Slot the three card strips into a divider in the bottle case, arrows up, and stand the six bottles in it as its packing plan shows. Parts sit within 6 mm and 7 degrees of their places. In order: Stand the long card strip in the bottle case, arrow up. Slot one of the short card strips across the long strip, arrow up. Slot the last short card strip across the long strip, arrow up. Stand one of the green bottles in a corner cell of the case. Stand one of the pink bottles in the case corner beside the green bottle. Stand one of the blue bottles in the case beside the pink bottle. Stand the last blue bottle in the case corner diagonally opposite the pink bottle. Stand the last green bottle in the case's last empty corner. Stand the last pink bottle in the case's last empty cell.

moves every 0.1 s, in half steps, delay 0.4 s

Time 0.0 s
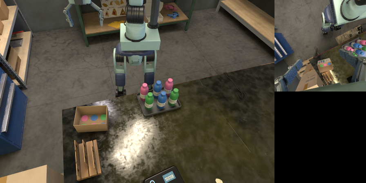C554 R436623448500600501600500505138e495544512

hold
B501498500
B504494500
B509487500
B513481500
B516476500
B519472500
B521469500
B523466499
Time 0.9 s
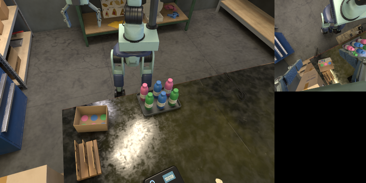C554 R433622445500600500600500505138e493544510

B523466499
B523466500
B522468500
B519471500
B517475500
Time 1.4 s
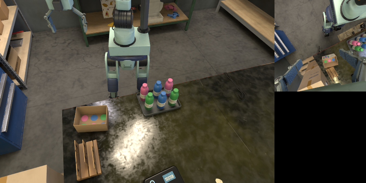C554 R416623433500600501600500504138e477544499

B514479500
B511484500
B506490500
hold
hold
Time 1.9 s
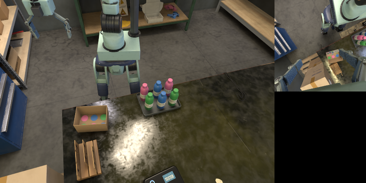C554 R401623421500600501600500504138e461544486

hold
hold
hold
hold
R501500496500500500460
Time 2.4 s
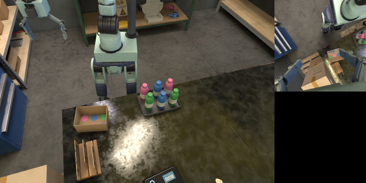C554 R397623419500600501600500504138e456544483

R508500474500498500460
R514504449500496500460
R522518425500496500460
R524534413500496500460
R524542406500494500460
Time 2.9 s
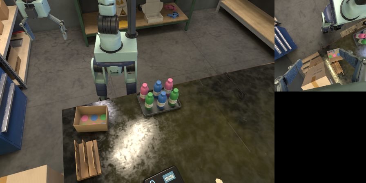C554 R398623418500600500600500505135e457544483

R525546408498494500460
R525548410498494500460
R525548412498494500462
R525550412498494500500
R524550413498496500500
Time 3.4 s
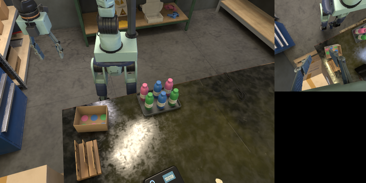C554 R403630396500600501600500509067e456543466

R524552415498494500500
R524554415498494500500
R524554413498494498500
R522554415498496498500
R522556417498496500500
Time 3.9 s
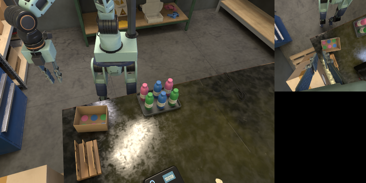C554 R410644372500600501599500514022e456546443

R522556417496494501500
R522556417496494501500
R522558417498496500500
R521560419498496500500
R521562421498494500500e503564435
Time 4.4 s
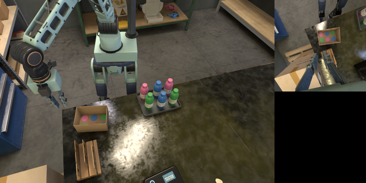C554 R417659349500600501598500519022e457556421

R521564423
R521566423498496500500
R518572428498496500500
R515574434498496500500
R510570454496496501500
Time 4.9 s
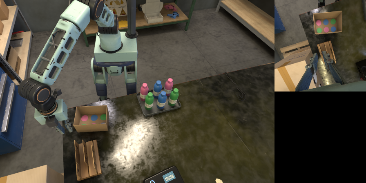C554 R423676327500600501597500524022e457572402

R506560475
R500534490
hold
hold
R500498500
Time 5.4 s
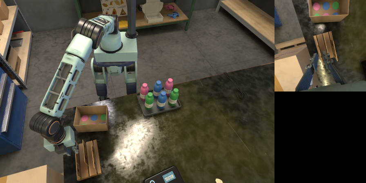C554 R427696310500600501596500528022e455594388

R500504500
R498524498
R496544499500502500500
R496556499
R498556498
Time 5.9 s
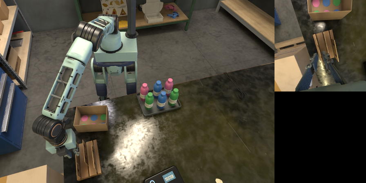C554 R427699309500600500596500528022e455596387

R500546500
R500532500
R500516500
hold
hold
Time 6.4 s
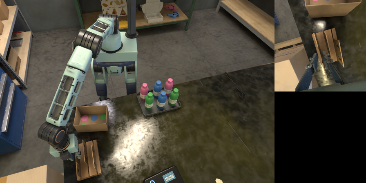C554 R427711309500600500596500527022e454603384

R500498500500500500478
hold
R500500500
hold
hold
hold
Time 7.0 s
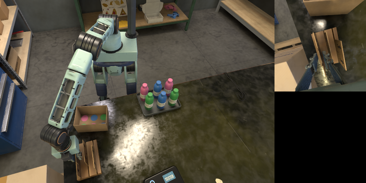C554 R427714309500600500596500527021e453605384

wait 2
R500464500
R500428502
R502404510500494500500e510444521
R503406520502488500500e513440526
R504422538502478500500
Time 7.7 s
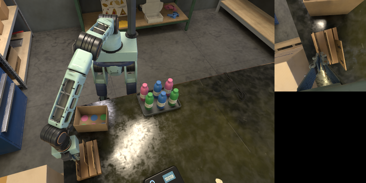C554 R427714309500600500596500527002e454605384

R505444554502468500500
R508462559500466500500
R509472561500464500500
R509482561502464500500
R509486561502464500500
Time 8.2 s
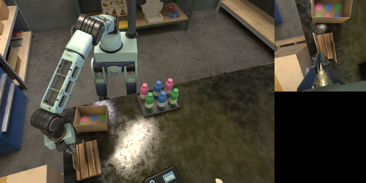C554 R427692314500600500593500536002e456588391

R509488561502464500500
R509490561502464500500
R506494560502464500500
R506496560500464500500
R506498560500464502500
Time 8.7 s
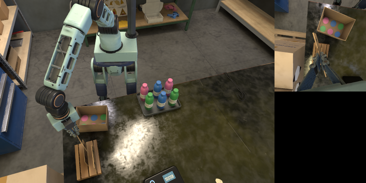C554 R430685331500600499576500565002e457571403

R509500561502464502500
R509502561502464500500
R508504559500464500500
R508506559500464500500
R508510557502466500500
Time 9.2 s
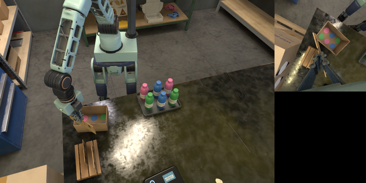C554 R432683348500600499548501588002e455561415

R505518542502476500500
R502524524502486500500
R501516508
R500506502
R500500502500500500500
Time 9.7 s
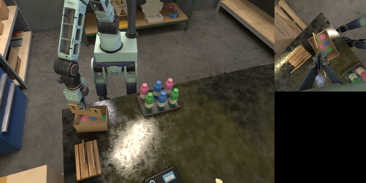C554 R434684364500600499516501599002e454554425

hold
R502502500
R507510503500502500500
R509518505498502500500
R507518503498502500500e509504492
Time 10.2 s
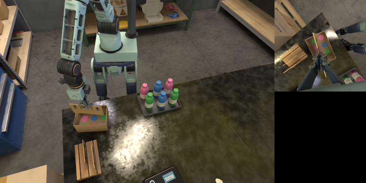C554 R435688367500600500510500600002e453554425

R504514501
R500514500
R500518500
R500520500500498500500
R500526500500494500500
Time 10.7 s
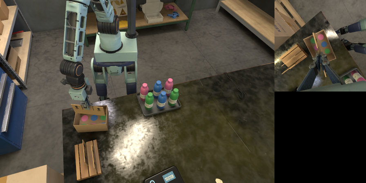C554 R436691368500600499511501599002e454555424

R500536500500486500500
R500544500500478500500
R500552500500480500500
R500556500500484500500
R498552498
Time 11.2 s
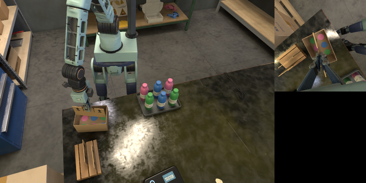C554 R436696368500600500509500600002e454557420

R500542498498498500500
R500530500
R500518500
R500508500
hold
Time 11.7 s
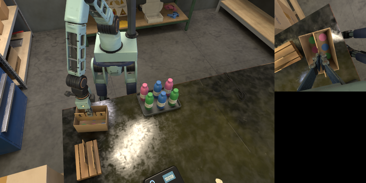C554 R436710368500600500493500600002e450564411

hold
R500502502
R501504504502502500500
R501506504
R500506500
R500504500
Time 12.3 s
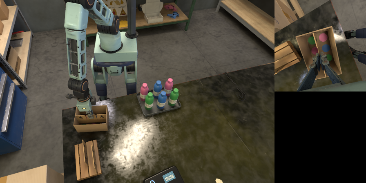C554 R436714368500600499493501600002e449567408

R500504500500500500510
hold
R500502500500498500504
R500500500498486500500
R500500500498476500500
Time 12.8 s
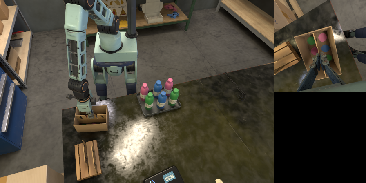C554 R436715368500600500494500600002e448568408

R500500500500482500500
hold
hold
hold
hold
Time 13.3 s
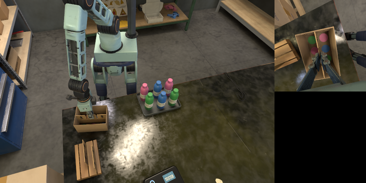C554 R436716369500600500485501599006e447568408

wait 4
R500500500500502500500
R500500500500504500500
R500500500500504500500
R500500500500504500500
R500500500500504500500
R500500500500504500500
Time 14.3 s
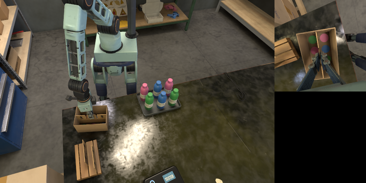C554 R436716369500600500483500599006e447568408

R500500500500506500500
R500500500500506500500
R500500500500506500500
R500500500500508500500
R500500500500508500500
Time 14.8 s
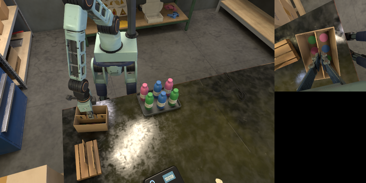C554 R436716368500600500487500599006e447568408

hold
hold
hold
hold
hold
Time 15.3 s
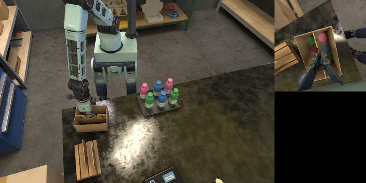C554 R436716368500600500494500600006e448568408

hold
hold
R500500500500500500507
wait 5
R500466500
R500432498500502500508
R502420486500512500500e525462540
R500428467502524500500e529476525
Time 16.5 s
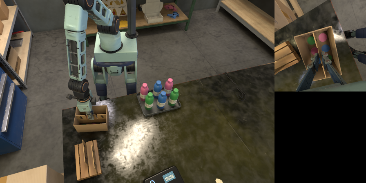C554 R436716368500600500494500600013e448568408

R502446453502530500500
R499470449500534500500
R499482447500536500500
R501490447500536500500
R501494447500536500500
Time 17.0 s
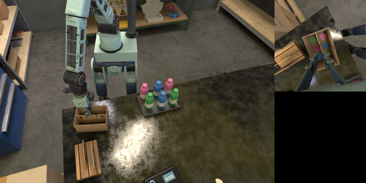C554 R436700365500600500503500600021e453560416

R501496449500534500500
R501498449500534500500
R501500449500534500500
R499502447500536500500
R501504449498536500500
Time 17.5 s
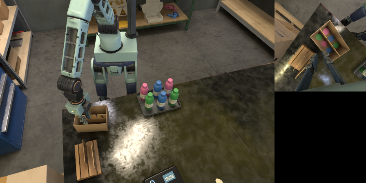C554 R436695351500600500536500593021e456564411

R501506449498534500500
R501506449500534498500
R501508447500534500500
R499510449500534500500e515542469
R502512451498534500500
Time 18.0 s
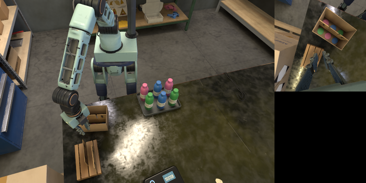C554 R436695336500600500565500576021e459572403

R501512449498536500500
R501514447500536500500
R500518451500532500500
R498524466498522500500
R499526480498514500500
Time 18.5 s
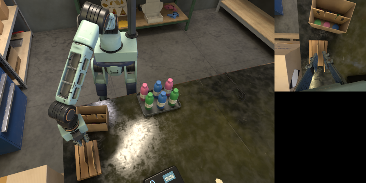C554 R437697322500600500586500551021e462583394

R501516492
hold
hold
hold
hold
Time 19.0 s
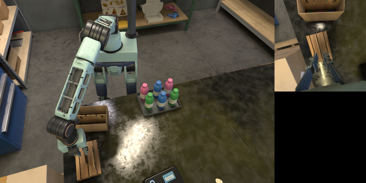C554 R436703311500600501596500527021e462596387

R500528500
R500554500
R500556500
R500540500
R500520500
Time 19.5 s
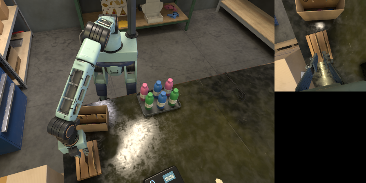C554 R437704311500600500596500527021e462596387

hold
hold
R500500500500500500478
hold
hold
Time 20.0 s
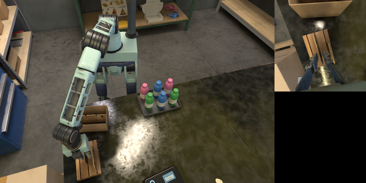C554 R437715311500600500596500527021e461602384

hold
hold
hold
hold
hold
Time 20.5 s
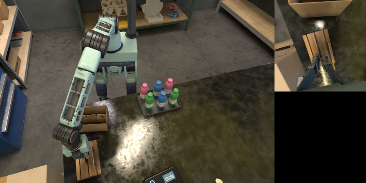C554 R437715311500600500596500527002e461602384

R500462500
R501424504
R503402520
R507408539
R509420561e523414551
R512434581e525412561
R516448593e522416567
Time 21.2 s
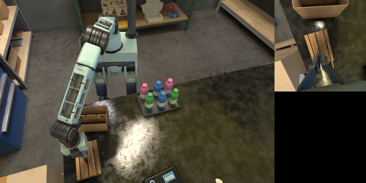C554 R437707311500600500596500527002e461597386

R515460601
R516474603
R516484607
R517496609
R516508603
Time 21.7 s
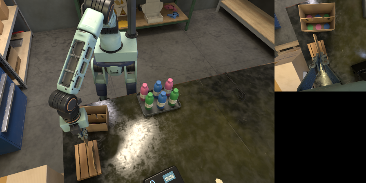C554 R440686329500600499596500527002e467573402

R512526571
R507540539
R503530518
R501510504
hold
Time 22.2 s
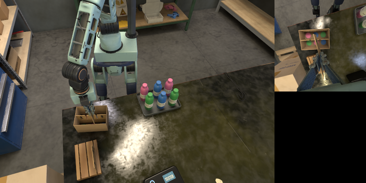C554 R444683358500600499596500527002e468556422

hold
R497510494
R494518491498500500500
R495520493
R498516498
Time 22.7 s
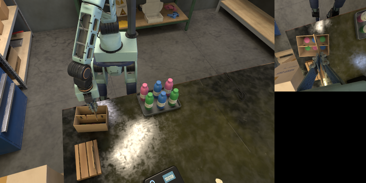C554 R445688364500600500596500527002e468556422

R500516500
R500518500
R500520500500502500500
R498524500500508500500
R496534499500518500500
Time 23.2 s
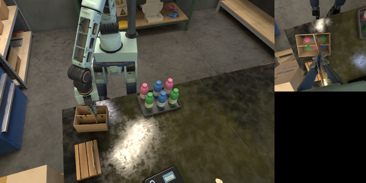C554 R444692362500600500596500527002e468558419

R494540499500526500500e511524470
R496536499500524500500e512522474
R498528498500518500500e505516481
R498520500500510500500e500512488
R498514500e499506492
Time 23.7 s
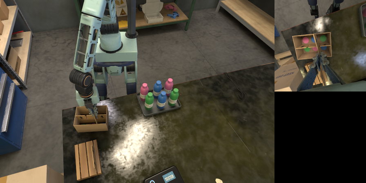C554 R444699362500600500598500520002e468561414

Re499504496
hold
hold
hold
R502512500
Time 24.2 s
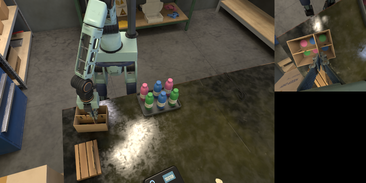C554 R443706362500600500600500506002e469566409

R502526500
R500536498
R498538500
R500530500
R500520500
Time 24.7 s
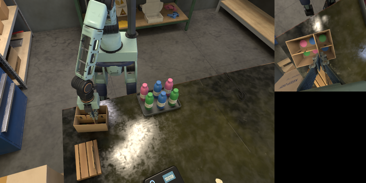C554 R443708362500600500600500506002e469567408

R500512500
R500508500
hold
hold
R500504500500500500510
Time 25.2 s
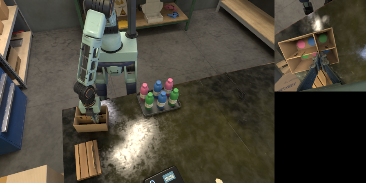C554 R443716362500600500600500506002e467571403

R500504500500500500508
hold
hold
hold
hold
R500466500
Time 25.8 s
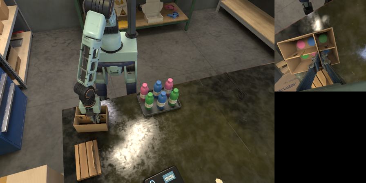C554 R443717362500600500600500506013e467572403

R500434500500500500508
R501430496
R503442481500498500500
R506458450500494500500
R509468421502492500500
R510480405502492500500
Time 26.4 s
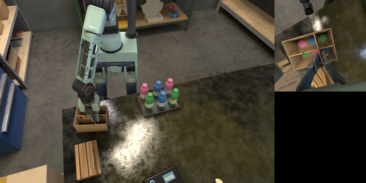C554 R443709362500600500600500506014e468568407

R511484399500490500500
R511488399498490500500
R511492399498490500500e504556453
R511498401500490500500
R513502396498488500500
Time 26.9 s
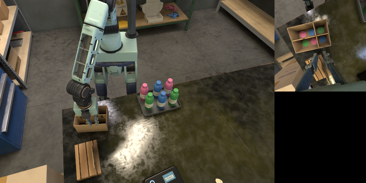C554 R445698346500600500599500511022e470569406

R511508397498488498500
R510518405498490498500
R507532432
R504538463496496501500
R501524484
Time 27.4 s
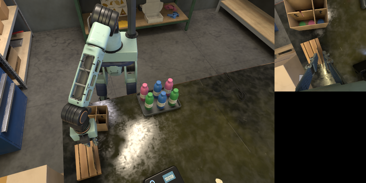C554 R448697318500600501598500521022e470586393

R501508496498500498500
hold
hold
R498526498
R498552498
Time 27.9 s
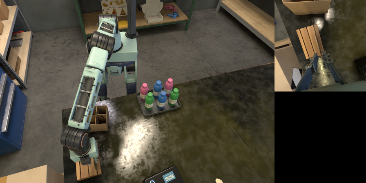C554 R449704303500600501596500527022e466604384

R500556498
R500538498
R500520500
hold
hold
